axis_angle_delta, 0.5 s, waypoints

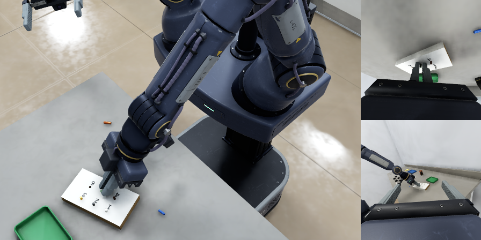R 410 -235 227, 53 84 -7, 82 -53 -20, 110. L 535 99 34, 50 -16 -85, 29 96 -1, 7. Camera 681 494 777, -41 -45 -79, -74 67 0

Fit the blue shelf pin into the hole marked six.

right position: 0.3 1.5 -0.5; rotation: -0.61 -0.09 0.79 5.6; gripper: 8.6
left position: -0.9 1.6 2.3; gripper: 1.5
